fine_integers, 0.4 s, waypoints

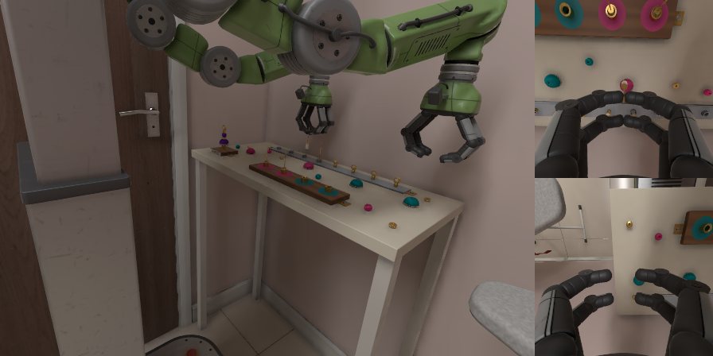R 455 -339 135, 0 0 -100, 0 100 0, 28, tips 18 -22 131, 18 22 130, -18 22 130, -18 -22 130. L 522 36 114, 1 0 -100, 1 100 0, 0, tips 18 7 130, 18 -8 130, -18 -7 130, -18 7 130. Base. Camera -159 -523 257, 63 70 -32, 76 -65 7
45545,-33892,13520,-7,-31396,-15,2806,1842,-2194,13063,1842,2212,13036,-1842,2212,13036,-1842,-2212,13036,52221,3582,11442,110,31324,33,0,1842,716,13019,1842,-780,13046,-1842,-672,13037,-1842,675,13038,0,0,0

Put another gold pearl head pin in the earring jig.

45563,-33889,13518,-7,-31404,-4,2882,1842,-2261,13078,1842,2185,13024,-1842,2185,13024,-1842,-2184,13024,42017,-5581,11140,114,31419,-12,0,1842,583,12956,1842,-635,12909,-1842,-497,12963,-1842,499,12963,4,0,0
